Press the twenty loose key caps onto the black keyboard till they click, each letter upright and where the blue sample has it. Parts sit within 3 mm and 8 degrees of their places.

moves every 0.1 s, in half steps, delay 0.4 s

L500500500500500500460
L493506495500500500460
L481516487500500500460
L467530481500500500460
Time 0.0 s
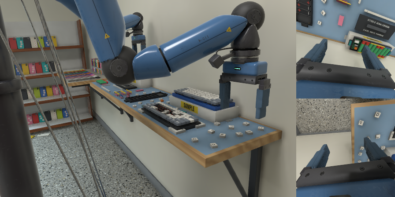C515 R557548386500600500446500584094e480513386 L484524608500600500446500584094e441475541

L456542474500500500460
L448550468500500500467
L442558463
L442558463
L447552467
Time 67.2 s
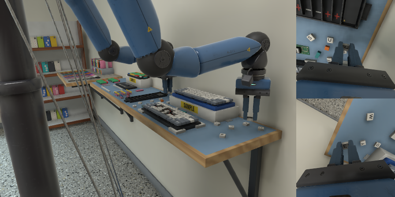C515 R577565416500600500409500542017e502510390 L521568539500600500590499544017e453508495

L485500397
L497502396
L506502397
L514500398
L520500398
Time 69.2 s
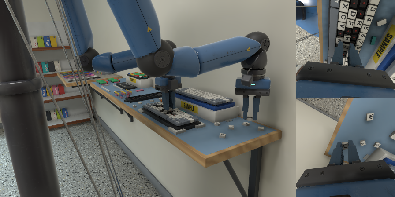C515 R577565416500600500409500542017e502510390 L516568462500600500590500544017e437514474

hold
hold
L500500500500500500510
hold
hold
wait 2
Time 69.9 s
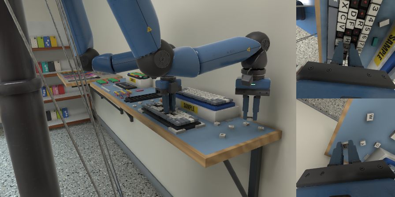C515 R577565416500600500409500542017e502510390 L516571462500600500590500544017e437514474

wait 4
L503494500
L508490503
L516492510
L522498513
L516504510
L507508502
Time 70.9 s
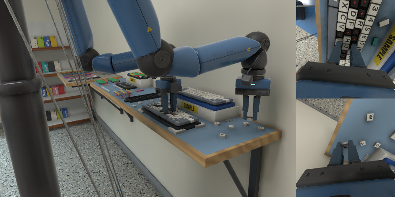C515 R577565416500600500409500542017e502510390 L516570462500600500590500544027e438514474

L500512500
L499512498
L499512498
hold
hold
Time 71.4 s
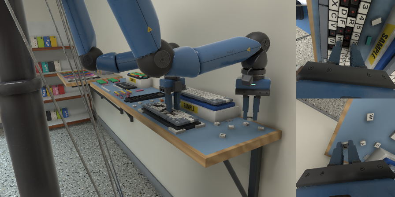C515 R577565416500600500409500542017e502510390 L520570464500600500590500544027e441514474

R485502505500488500500 L499496498
R468500512500474500500 L497482503
R450500519500460500500 L491470521499498498500
R437498528500450500500 L481470543499494498500
R425498539500442500500 L473482561500492500500
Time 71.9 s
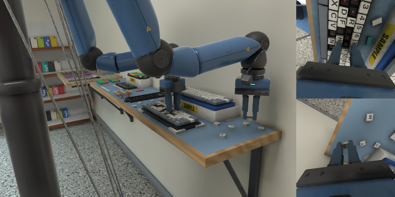C515 R577565416500600500409500542017e502510390 L520571464500600500590500544027e441514474

R422498547500436500500 L469492572500492500500
R425500554500432500500 L468498579500492500500
R431500558498432501500 L470500579501490502500
R433500561500432503500 L472500577501490502500
R436502564501432502500 L473500579500492500500
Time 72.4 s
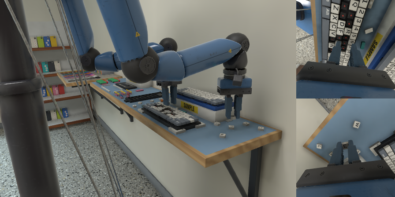C515 R563565422500600500400500503017e490513388 L517565472500600500588500548027e437514475

R437500568501434502500 L477500581500492500500
R440500571500434500500 L485500580503490500500
R445500574500432500500 L494500582503490500500
R448500574501432502500 L504500584500492500500
R448500574501434502500 L520500581500492500500
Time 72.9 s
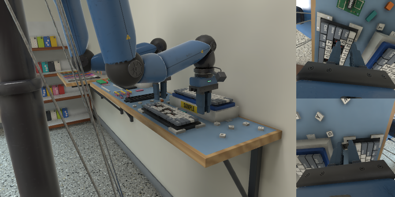C515 R543565439500600500419500441017e482514388 L509565494500600499584501555027e431515478

R449500576501434502500 L533500575503490500500
R448498577501432502500 L546498566503490500500
R448500574501432502500 L557500556500492500500
R453502568501438502500 L559504544500492500500
R459504560503446500500 L554510532502492499500
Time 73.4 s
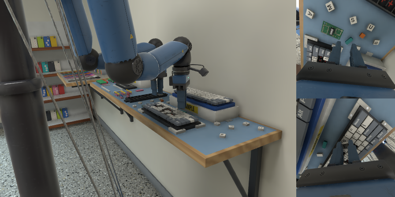C515 R527565459500600499472499404017e481514394 L508565517500600499579501562027e437514482

R471510543502458499500 L540516518502494499500
R481516524500472500500 L523520509
R491510511501486502500 L508512503500498500500
hold
R500500500 L499500498
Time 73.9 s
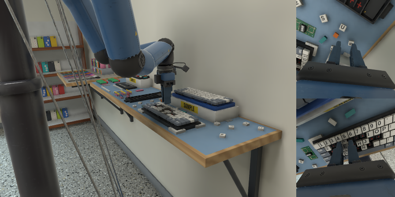C515 R514566478500600500532500405017e482511405 L523566531500600499573500568027e453509492

hold
L500502500
R501506502 L500518500500502500500
R503512500499500498500 L503534500
R503512500 L503536500
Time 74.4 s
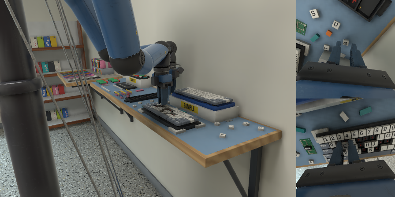C515 R511568482500600500544500410017e482511407 L526569533500600499572500570027e456508494

R500510500 L500528500
R500506500 L500514500
L500504500
hold
hold
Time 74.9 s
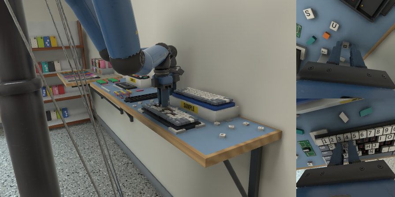C515 R512570482500600500544500410017e482510408 L526575533500600499572501569027e457507494

R500500500500500500510 L500498500500500500487
hold
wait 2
L500500500
hold
L500500500500500500496
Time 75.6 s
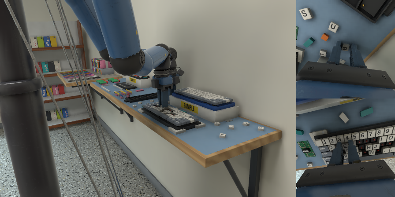C515 R512571482501600500544500410017e482510408 L526577533500600499572500569027e457507495

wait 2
R502496496 L495482497
R503492492 L491464492
R508492482 L484462488500492500500
R512496477 L477470483500482500500
R508504482 L477478483500474500500
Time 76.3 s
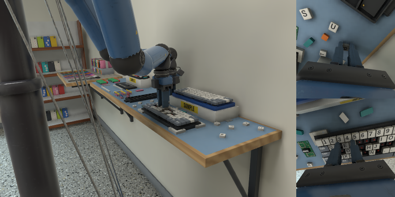C515 R512571482501600500544500410027e482510408 L526577533500600499572500569017e457507495

R502508493 L481486485500474500500
R500512500 L485492489500478500500
R500514503 L492496494500484500500
R500512500498500501500 L497498497
L500500500
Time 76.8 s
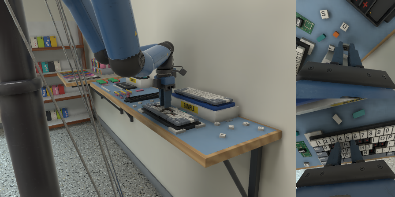C515 R514570478501600500544500410027e482511405 L521569529501600500563500577017e451510491

hold
R500512500500500500500
hold
L501500502500498500500
hold
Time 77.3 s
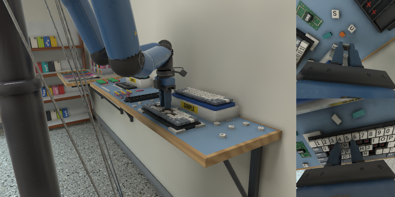C515 R514571478500600500544500410027e482511405 L519567527501600500554500584017e449511490

R500506500 L499496498498494501500
R500492500 L493490492498482501500
R505478490500508500500 L487488482500466500500
R515468474500522500500 L480490467500454500500
R524472455500532500500 L473492454500442500500
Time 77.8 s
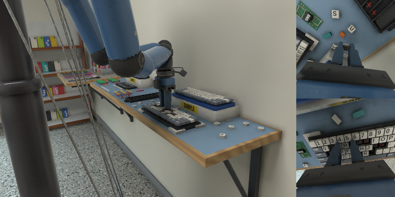C515 R514571478500600500544500410027e482511405 L519567527501600500553500585017e448511490

R533486440500540500500 L476496444500434500500
R536496432500544500500 L480500440498430501500
R539500432500544500500 L484500439498428501500
R539500432500544500500 L487500440500428500500
R539500432497544500500 L490500440500428500500
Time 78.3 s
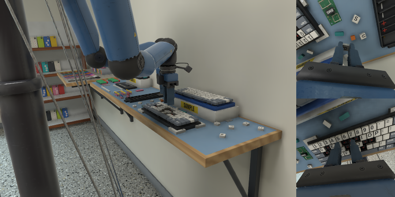C515 R518565471500600500527500404027e482512401 L514565519501600500513500599017e443513486

R539500432497544500500 L490500440498428501500
R539500432500544500500 L492500438497428500500
R542500432500542500500 L496500437499428498500
R544500435499542498500 L496500437500428500500
R547500438499544498500 L497500439500428500500
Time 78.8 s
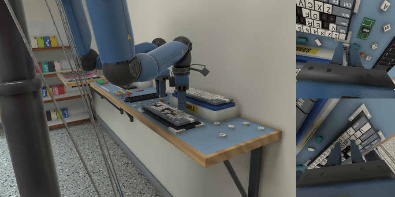C515 R529565452500600500484500401027e480514390 L511565502500600500447500585017e435515480

R552500441499544498500 L497500439500428500500
R560500453499544498500 L499500438497428500500
R567500468500544500500 L499500438497428500500
R566504490500542500500 L500504442500430500500
R557510517499538498500 L499506448500436500500
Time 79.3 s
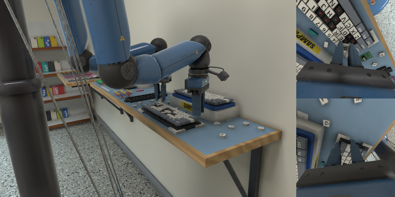C515 R541565434500600501445500416027e478515385 L509565485500600501405500532017e430515477

R541514528497530500500 L499510459499448498500
R524518524500522500500 L499514474499462498500
R509516513500514500500 L499512487498476501500
hold
L499500498500498500500
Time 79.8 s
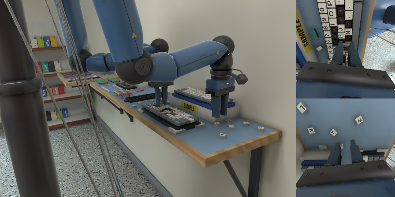C515 R558567430500600500417500444027e488513389 L509566469500600501405500470017e430515476

hold
hold
R500500500
R500504503 L500500500
R496518514 L500506497
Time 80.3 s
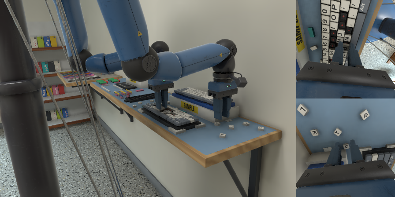C515 R560569433500600500413500451027e492512392 L509568466500600500410500456017e430515475

R491534523500502500500 L500512497499500498500
R494536518 L499514498
R498528507 L500512500
R500516500
L500500500
R500500500
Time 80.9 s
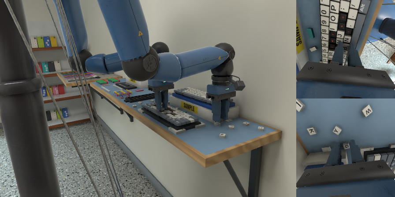C515 R559573436499600500412499452027e492512393 L509569466500600500410500456017e430515475

hold
hold
hold
hold
R499498498
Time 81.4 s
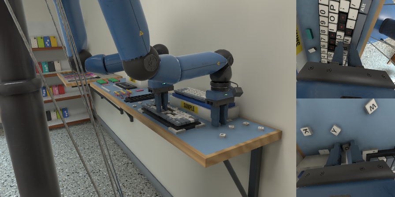C515 R559577436500600500412500452027e492512393 L509571466501600500410500456017e429515475

hold
hold
hold
R498500501500500500487 L500500500500500500510
hold
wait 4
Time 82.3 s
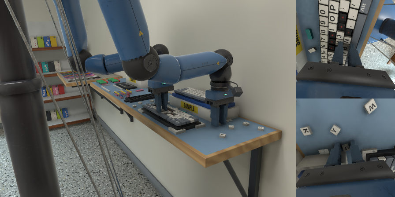C515 R559577436500600500412500452027e492512393 L509571466500600499410500456017e429515475

hold
R500498500500500500496
hold
R500500500
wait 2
R497484497 L503496500
R496470493502500499500 L508490503
R489466488502506499500 L517492507501500502500
R483470483500512500500 L522498510
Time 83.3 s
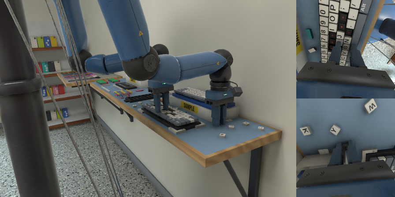C515 R559577436500600500412500452017e492512393 L509571466500600499410500456027e429515475

R484478485498518501500 L517504507
R486488491498520501500 L505508503
R490494495500518500500 L500512500
R493494498500512500500 L500512500
R496496498500506500500 L500512500
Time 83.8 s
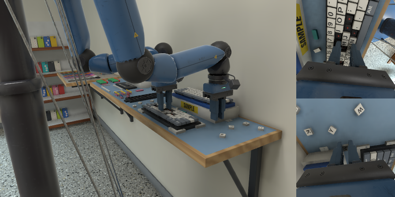C515 R556570434500600501409501458017e489513391 L513570468500600500410500456027e433515475

hold
hold
hold
hold
hold
